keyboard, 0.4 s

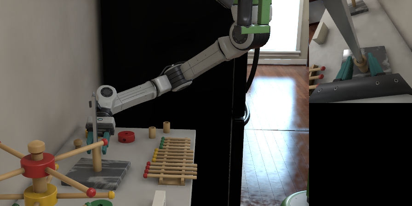R -204 571 1407, -8 60 -79, -99 0 11, 43. Base. Camera 671, 0 28 96, 100 1 0

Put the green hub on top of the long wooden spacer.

> r1 w6 z3
